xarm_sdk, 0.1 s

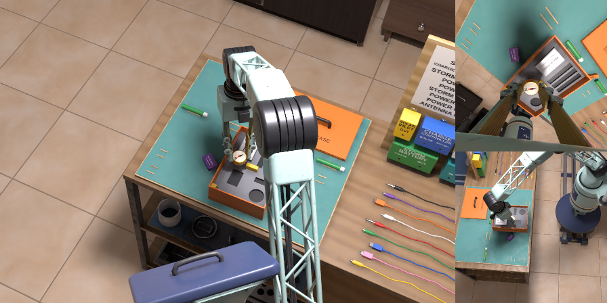R 728 267 958, -22 -8 -97, 39 -92 -1, 44. Base. Camera -346 174 2612, 54 6 -84, 18 -98 4
arm.set_servo_cartesian([727.8, 267.2, 957.5, -179.5, 13.5, 22.9])
arm.set_gripper_position(212)
base.move(0.0, 0.0, 0.0)

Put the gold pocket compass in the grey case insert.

arm.set_servo_cartesian([686.5, 234.0, 955.5, -180.1, 14.9, 27.8])
arm.set_gripper_position(179)
base.move(-0.1, 0.0, 0.0)
